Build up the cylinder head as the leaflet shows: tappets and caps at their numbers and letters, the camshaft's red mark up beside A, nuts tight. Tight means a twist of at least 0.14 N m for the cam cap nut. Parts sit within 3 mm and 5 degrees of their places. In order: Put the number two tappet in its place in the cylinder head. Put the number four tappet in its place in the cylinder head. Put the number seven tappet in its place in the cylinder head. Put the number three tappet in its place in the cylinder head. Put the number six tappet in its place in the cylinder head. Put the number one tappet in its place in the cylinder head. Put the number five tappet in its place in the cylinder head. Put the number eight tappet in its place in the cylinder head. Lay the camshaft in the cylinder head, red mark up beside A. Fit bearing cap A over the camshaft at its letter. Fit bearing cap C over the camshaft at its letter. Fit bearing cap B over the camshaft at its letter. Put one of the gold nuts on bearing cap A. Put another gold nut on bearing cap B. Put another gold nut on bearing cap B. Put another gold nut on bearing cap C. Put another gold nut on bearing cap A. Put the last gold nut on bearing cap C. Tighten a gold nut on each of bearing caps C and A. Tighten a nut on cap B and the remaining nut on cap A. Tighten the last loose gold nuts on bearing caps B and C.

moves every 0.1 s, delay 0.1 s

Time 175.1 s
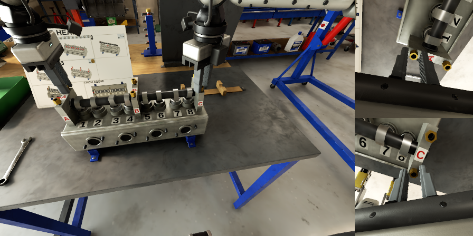C547 R514561336500600500565500576021e579505305 L420561336500600500536500407021e389510271 E491546

R500500500500440500500 L500500500500441500500
R499500500500440500500e500505502 L500500500500440500500e502493499
R500500500500441500500 L500500500500440500500
R500500500500441500500 L500499500500440500500
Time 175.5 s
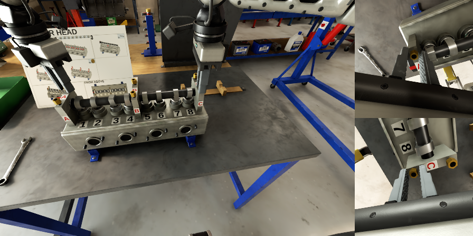C547 R514561336500600500484500599021e580509306 L420561336500600500595500468021e389508270 E491546

R500500500500440500500 L500500500500441500500
R500500500500440500500e500505501 L500500500500441500500e503492499
R500500500500440500500 L501500500500440500500
R501500500500441500500 L500499500500440500500
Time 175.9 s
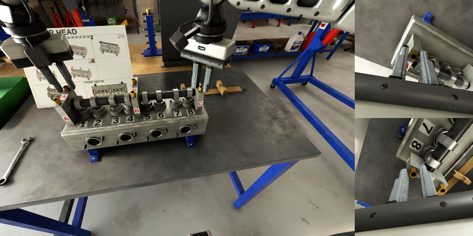C547 R514561336500600500414500551021e580511307 L420561336500600500586500552021e390506270 E491546

R500501500500441500500 L500500500500441500500
R500500500500440500500e500503501 L500500500500441500500
R500500500500440500500 L500500500500440500500
R500500500500444500479 L500500500499444500479
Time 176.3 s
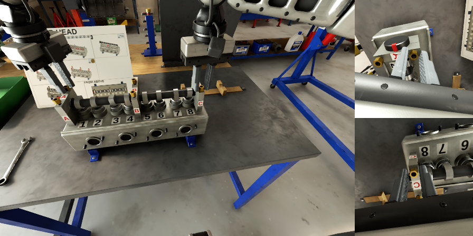C547 R514561336500600500410500456021e580514307 L420561336500600501504499600021e391502269 E491546

R500501500500465500500 L500500500499465500500
R500500500500487500500 L500500500500487500500
hold
R500500500500504500500 L500500500500504500500
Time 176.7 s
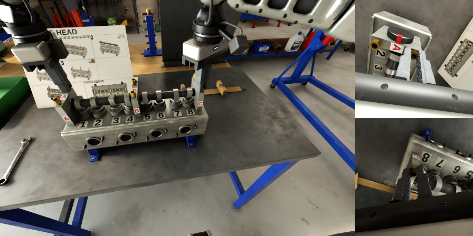C547 R514561336500600500428500430012e580515308 L420561336500600500473500596012e392502269 E491546

R500500500500524500500 L500500500500524500500e500500500
R500500500500545500500 L500500500500545500500
R500500500500555500500 L500500500500555500500
R500500500500557500500e500493498 L500500500500557500500
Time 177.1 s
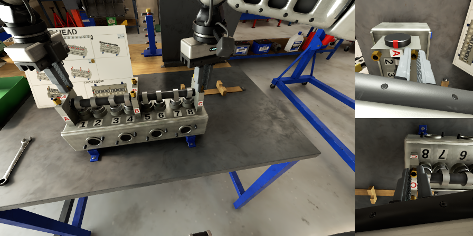C547 R514561336500600500405500468012e580515307 L420561336500600500516500599012e391502270 E491546

R500500500500557500500 L500500500500558500500
R500500500500557500500 L500500500500558500500
R500500500500557500500 L500500500500557500500e498504500
R500500500499558500500 L500500500500557500500
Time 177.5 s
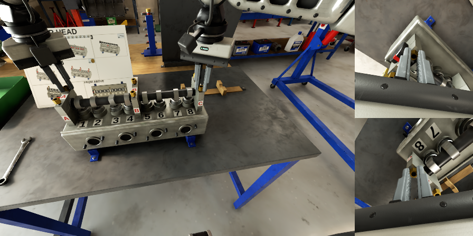C547 R514561336500600500412500548012e580512307 L420561336500600500585500553012e390505270 E491546

R500500500500558500500e499491498 L500500500500558500500
R500500500500558500500 L500500500500558500500
R500500500500557500500 L500500500500558500500
R500500500500557500500 L500500500500558500500
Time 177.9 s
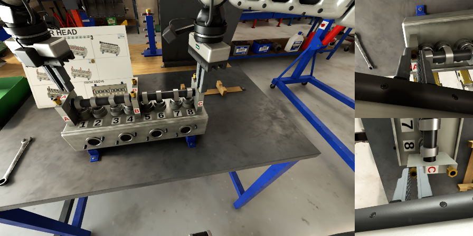C547 R514561336499600500478500598012e580510306 L420561336500600500596500472012e389508270 E491546

R499500500500557500500e499491497 L500500500500558500500e499503500
R499500500500558500500 L500500500500558500500
R500500500500558500500 L500500500500557500500
R500500501500557500500 L500500500500557500500
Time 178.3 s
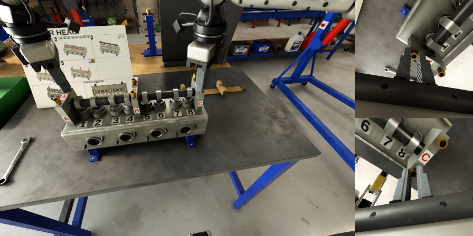C547 R514561336499600500558500581012e580506305 L420561336500600500543500410012e389510271 E491546

R500500501500557500500e498490497 L500500500500558500500
R500500501500558500500 L500500500500558500500
R500500501500558500500 L500500500500558500500e499503500
R500500501500557500500 L500500500500558500500
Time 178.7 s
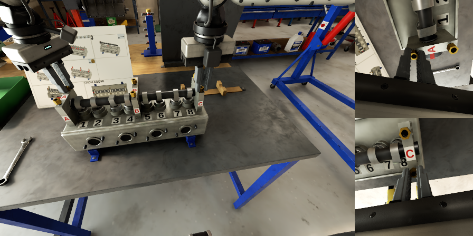C547 R514561336500600501600500500012e579502303 L420561336500600500451500413012e388512271 E491546

R500500501500558500500 L500500500500558500500
R500500501500558500500 L500500500500558500500
R500500501500559500500e495488496 L500500500500558500500e500501501
R500501501500555500500 L500500500500554500500
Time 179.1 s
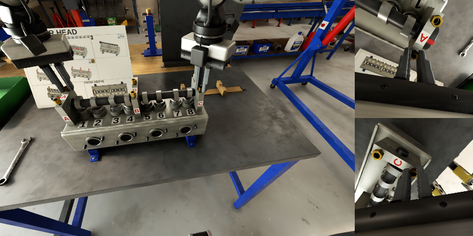C547 R514561336500600501576501434012e578500303 L420561336500600500405500468012e388514271 E491546

R500501500500536500500 L500500500500535501500
R500500500500515500500 L500500500500515501500
hold
hold
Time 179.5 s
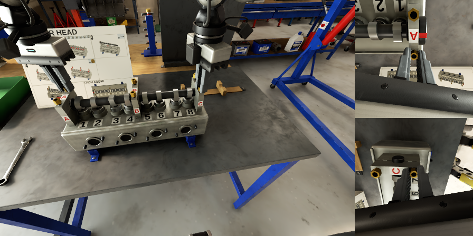C547 R514561336500600501542500409013e577497301 L420562336500600500400500507012e388514271 E491546

L500500500500502500510
L500500500500502500509
hold
hold
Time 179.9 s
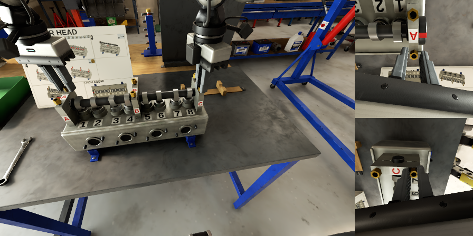C547 R514561336500600501542500409013e577497301 L420561336500600501400500509021e388514271 E491546

L500501500500497500500
L500501500500481500500
L500500500500463500500
L500499500500454500500
